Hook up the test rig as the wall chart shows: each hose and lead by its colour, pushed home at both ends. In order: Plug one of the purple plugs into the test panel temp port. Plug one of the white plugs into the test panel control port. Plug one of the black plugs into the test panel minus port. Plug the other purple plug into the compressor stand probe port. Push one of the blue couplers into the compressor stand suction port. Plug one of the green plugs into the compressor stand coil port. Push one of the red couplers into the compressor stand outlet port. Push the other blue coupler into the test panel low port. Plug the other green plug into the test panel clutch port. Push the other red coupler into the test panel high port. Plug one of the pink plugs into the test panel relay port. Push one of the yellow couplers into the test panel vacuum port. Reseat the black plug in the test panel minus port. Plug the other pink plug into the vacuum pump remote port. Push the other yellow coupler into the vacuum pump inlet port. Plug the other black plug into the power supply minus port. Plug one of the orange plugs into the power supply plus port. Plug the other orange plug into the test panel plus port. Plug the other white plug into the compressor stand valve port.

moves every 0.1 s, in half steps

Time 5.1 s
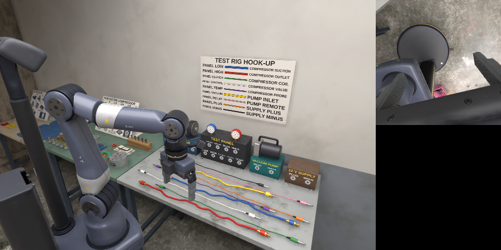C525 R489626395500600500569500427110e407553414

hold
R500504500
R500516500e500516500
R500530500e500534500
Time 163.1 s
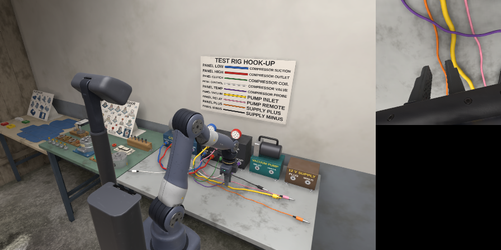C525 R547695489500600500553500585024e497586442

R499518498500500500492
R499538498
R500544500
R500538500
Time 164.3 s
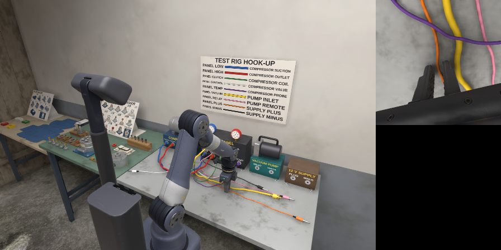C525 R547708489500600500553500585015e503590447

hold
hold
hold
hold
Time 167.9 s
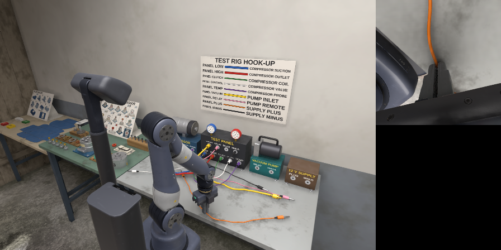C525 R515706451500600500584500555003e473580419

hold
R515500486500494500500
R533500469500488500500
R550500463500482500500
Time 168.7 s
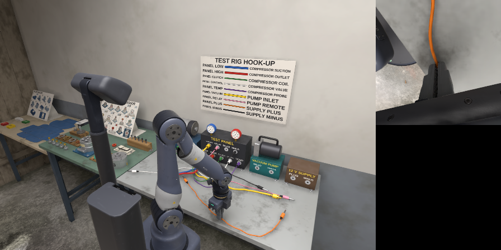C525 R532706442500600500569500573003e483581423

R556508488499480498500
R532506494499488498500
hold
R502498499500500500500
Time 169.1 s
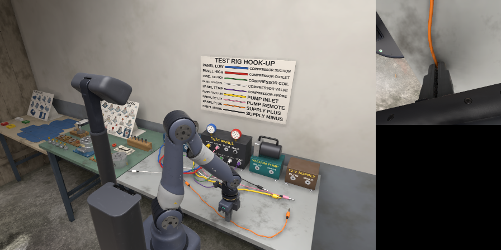C525 R540707440500600500561500579003e490582424

R500498500
hold
hold
hold
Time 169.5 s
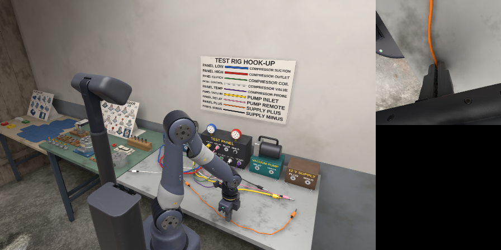C525 R540707440500600500561500579003e490582424

hold
R498500501
hold
hold
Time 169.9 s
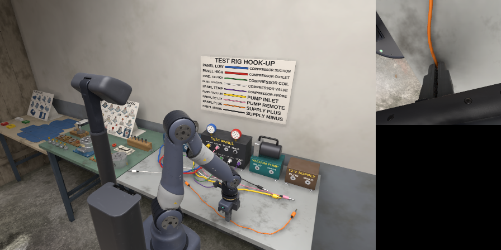C525 R540707440500600500561500579003e490582424

hold
R500500500500500500517
hold
hold
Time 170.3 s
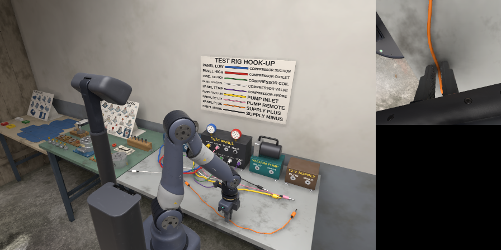C525 R540707440500600500561500579017e490582424

hold
R500486500500500500505
R501462502
R501438509501508502500
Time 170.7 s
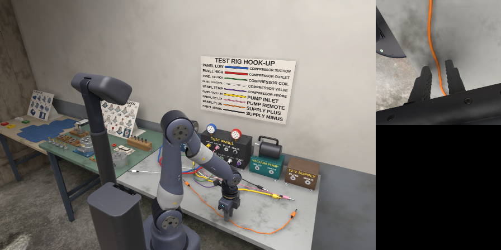C525 R540703440500600500561500579025e486581423

R503422519506522506500
R506416532508530509500
R508416545508534509500
R510422556510534508500
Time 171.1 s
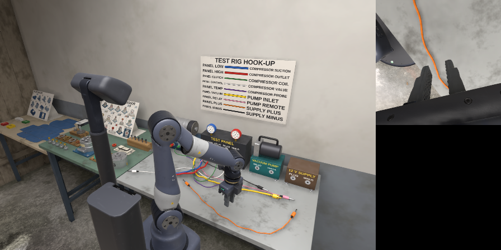C525 R541686447496600505576500565025e477580420

R511430562511534510500
R513438568511534510500
R514444574512534507500
R514448581512534504500
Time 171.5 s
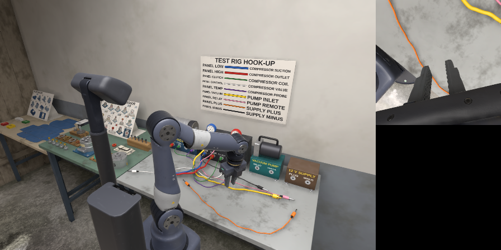C525 R544672462493599514590500543025e477580421

R515456583512534504500
R516462585513534506500
R517468586514534503500
R518472591514534503500
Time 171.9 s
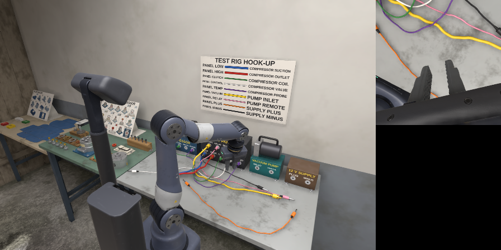C525 R547663480496597524598500519025e481580424

R518478591513534501500
R519482592514534500500
R520488594514536500500
R522494593513536499500
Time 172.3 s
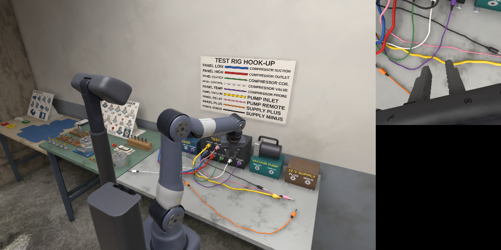C525 R551659500502594534600500493025e486582429

R522500590514534496500
R524508592514534496500
R524516589512534497500
R526528585514534496500
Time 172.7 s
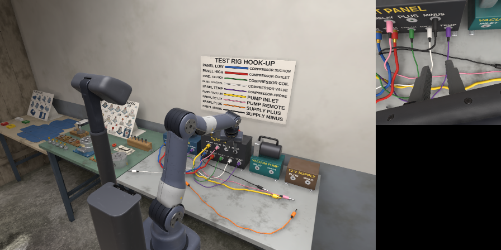C525 R556661520514591539594500467025e492584438

R526540581513534494500
R524544563511528495500
R519542545508520495500
R512530523505512497500
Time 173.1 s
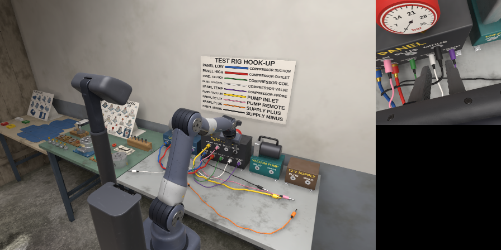C525 R562670535525587542586500448025e497588448

R504514507
hold
hold
hold
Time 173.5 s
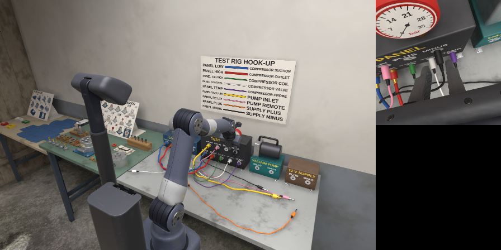C525 R562672536527587542584500446025e497589450

hold
R501498494
hold
hold
hold
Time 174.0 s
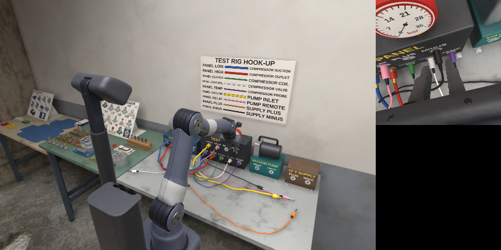C525 R562672535527587542585500447025e497588449

R504514507
R509528513
R511532514
R509526511
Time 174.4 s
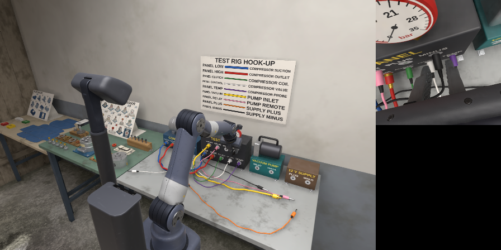C525 R564678538527587542585500447025e500590453

R505520508
R504514507
R503510505
R502506503
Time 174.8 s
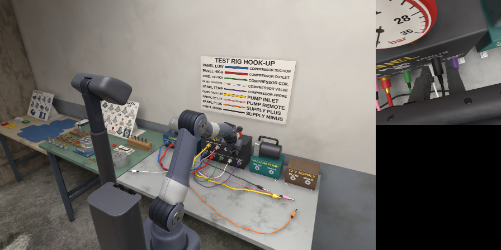C525 R565681540527587542585500447025e501592455

hold
R502500499
R501500497500500500475
hold
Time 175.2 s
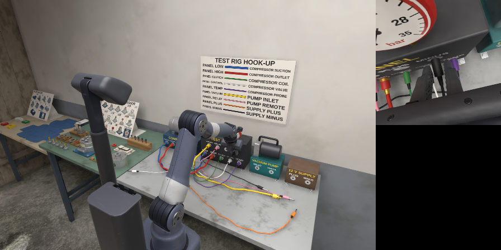C525 R565681540527587542585500447020e502592455

hold
hold
hold
hold
R498500494
